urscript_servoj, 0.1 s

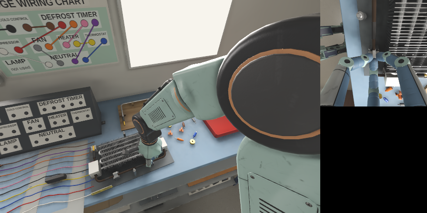R joints -21 10 124 -6 36 50, 337 135 55, 1 1 -100, 91 -42 0, 2, tips 0 -10 146, 11 7 147, -3 2 144. Torso joints 210. Base. Camera 54 185 633, 69 -22 -69, -30 -95 0
servoj([-0.3617, 0.1769, 2.1696, -0.0985, 0.6223, 0.8730])
rq_move(252)
set_thumb([0.000, -0.010, 0.146])
set_index([0.011, 0.007, 0.147])
set_middle([-0.003, 0.002, 0.144])
set_torso([0.210])
set_base([0.000, 0.000, 0.0000])

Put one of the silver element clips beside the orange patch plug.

servoj([-0.3674, 0.1735, 2.1632, -0.1100, 0.6385, 0.8873])
rq_move(226)
set_thumb([0.000, -0.017, 0.146])
set_index([0.015, 0.008, 0.147])
set_middle([-0.015, 0.009, 0.147])
set_base([0.000, 0.000, 0.0001])
